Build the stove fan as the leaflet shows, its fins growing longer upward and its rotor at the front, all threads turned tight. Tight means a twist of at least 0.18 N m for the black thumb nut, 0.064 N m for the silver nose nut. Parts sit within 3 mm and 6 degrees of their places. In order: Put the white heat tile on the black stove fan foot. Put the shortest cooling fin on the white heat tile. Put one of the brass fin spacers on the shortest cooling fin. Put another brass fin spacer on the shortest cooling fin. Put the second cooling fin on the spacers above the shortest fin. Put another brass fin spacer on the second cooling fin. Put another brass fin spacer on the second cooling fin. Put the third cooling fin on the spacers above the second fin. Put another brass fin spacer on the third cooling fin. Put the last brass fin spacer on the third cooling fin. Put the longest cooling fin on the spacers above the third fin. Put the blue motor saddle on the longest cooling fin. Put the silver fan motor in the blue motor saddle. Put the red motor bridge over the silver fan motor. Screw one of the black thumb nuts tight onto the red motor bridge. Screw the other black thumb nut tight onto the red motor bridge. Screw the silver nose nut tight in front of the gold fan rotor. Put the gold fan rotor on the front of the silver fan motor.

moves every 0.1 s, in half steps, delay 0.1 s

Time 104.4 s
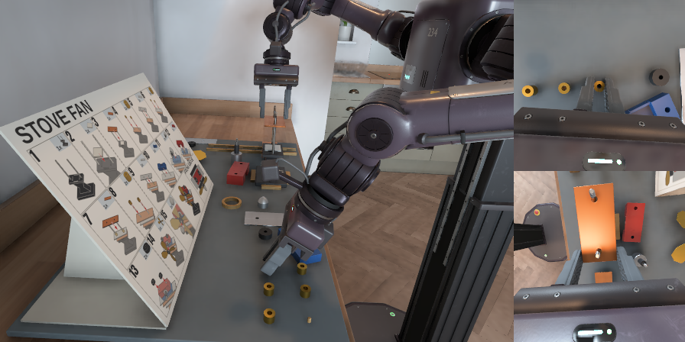C524 R515554458500596472400501502050e554476540 L509589358455589509518500598015e601503314

R504548501
R503546503500500500500
R503540503
R501526502
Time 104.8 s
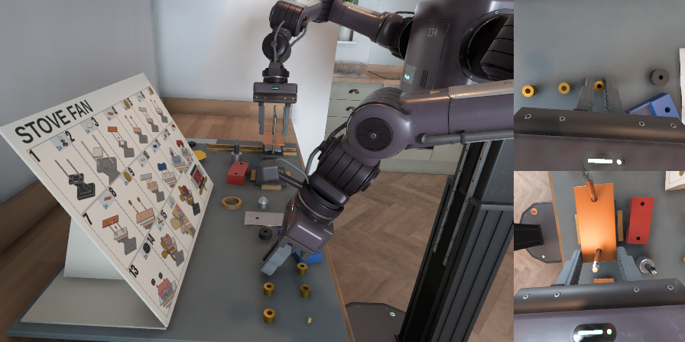C524 R515565458501596473400501502050e552481540 L509589358455589509518500598015e602503314

R504514501500500500514
R504504501
hold
hold
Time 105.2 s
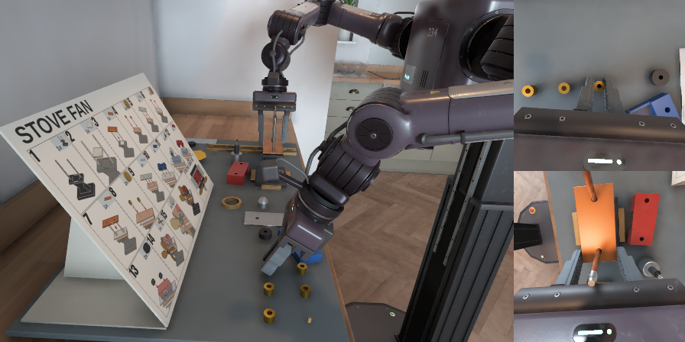C524 R515570458501596473400501502050e551483539 L509589358455589509518500598015e602503314

hold
hold
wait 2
R503490505 L504492501
R499480510500502500500 L504482501
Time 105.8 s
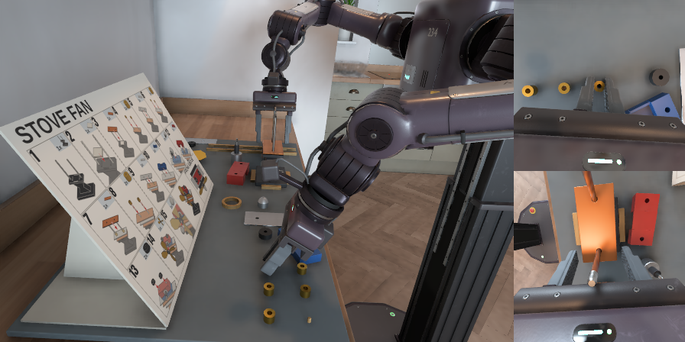C524 R515570458501596473400502502064e551483540 L509589358455589509518499598015e602503314

R483472522502514501500 L504470501
R460472534504528501467 L505460504
R432486544508546500500e497492491 L503454518
R407502553510560501500e488496478 L502454536
